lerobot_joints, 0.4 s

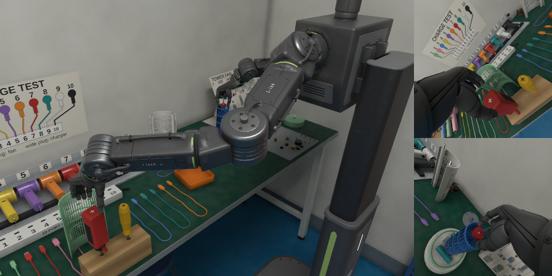R joints 54 30 -75 97 28 -67 58, 548 -53 1024, 1 1 -100, 98 22 1, 15, tips 5 20 105, 21 58 106, 5 38 58, -9 34 52, -18 33 47. L joints 134 119 -130 68 98 -56 -57, 281 707 1053, -1 9 -100, -100 4 1, 61, tips 13 -3 104, 18 -76 105, 4 -76 106, -10 -76 102, -23 -75 92. Torso joints 918. Base. Camera -360 953 1582, 62 -62 -48, -70 -72 2
{"right_j1.pos": 53.5, "right_j2.pos": 30.0, "right_j3.pos": -74.8, "right_j4.pos": 97.5, "right_j5.pos": 27.7, "right_j6.pos": -66.6, "right_j7.pos": 57.5, "right_grip.pos": 19, "right_thumb_x.pos": 4.8, "right_thumb_y.pos": 20.3, "right_thumb_z.pos": 104.8, "right_index_x.pos": 21.0, "right_index_y.pos": 58.1, "right_index_z.pos": 106.0, "right_middle_x.pos": 5.1, "right_middle_y.pos": 38.1, "right_middle_z.pos": 58.0, "right_ring_x.pos": -8.5, "right_ring_y.pos": 34.5, "right_ring_z.pos": 52.0, "right_little_x.pos": -18.2, "right_little_y.pos": 33.3, "right_little_z.pos": 47.0, "left_j1.pos": 134.5, "left_j2.pos": 118.8, "left_j3.pos": -129.7, "left_j4.pos": 67.6, "left_j5.pos": 97.8, "left_j6.pos": -56.3, "left_j7.pos": -56.7, "left_grip.pos": 75, "left_thumb_x.pos": 12.7, "left_thumb_y.pos": -2.6, "left_thumb_z.pos": 104.4, "left_index_x.pos": 17.5, "left_index_y.pos": -75.8, "left_index_z.pos": 105.5, "left_middle_x.pos": 3.6, "left_middle_y.pos": -76.2, "left_middle_z.pos": 105.7, "left_ring_x.pos": -10.3, "left_ring_y.pos": -76.4, "left_ring_z.pos": 102.5, "left_little_x.pos": -22.8, "left_little_y.pos": -75.5, "left_little_z.pos": 91.5, "t1.pos": 917.7, "forward.pos": 0.0, "left.pos": 0.0, "turn_left.pos": 0.0}

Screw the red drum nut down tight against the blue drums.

{"right_j1.pos": 53.5, "right_j2.pos": 30.0, "right_j3.pos": -74.8, "right_j4.pos": 97.5, "right_j5.pos": 27.7, "right_j6.pos": -66.6, "right_j7.pos": 57.5, "right_grip.pos": 0, "right_thumb_x.pos": 6.9, "right_thumb_y.pos": 36.5, "right_thumb_z.pos": 103.4, "right_index_x.pos": 21.2, "right_index_y.pos": 41.7, "right_index_z.pos": 102.5, "right_middle_x.pos": 5.1, "right_middle_y.pos": 38.1, "right_middle_z.pos": 58.1, "right_ring_x.pos": -8.6, "right_ring_y.pos": 34.4, "right_ring_z.pos": 51.6, "right_little_x.pos": -17.9, "right_little_y.pos": 33.4, "right_little_z.pos": 47.0, "left_j1.pos": 134.5, "left_j2.pos": 118.8, "left_j3.pos": -129.7, "left_j4.pos": 67.6, "left_j5.pos": 97.9, "left_j6.pos": -56.3, "left_j7.pos": -56.7, "left_grip.pos": 75, "left_thumb_x.pos": 13.2, "left_thumb_y.pos": -2.5, "left_thumb_z.pos": 104.5, "left_index_x.pos": 18.0, "left_index_y.pos": -75.6, "left_index_z.pos": 105.5, "left_middle_x.pos": 3.7, "left_middle_y.pos": -77.0, "left_middle_z.pos": 105.7, "left_ring_x.pos": -10.2, "left_ring_y.pos": -76.6, "left_ring_z.pos": 102.5, "left_little_x.pos": -22.8, "left_little_y.pos": -77.2, "left_little_z.pos": 90.6, "t1.pos": 917.7, "forward.pos": 0.0, "left.pos": 0.1, "turn_left.pos": 0.0}
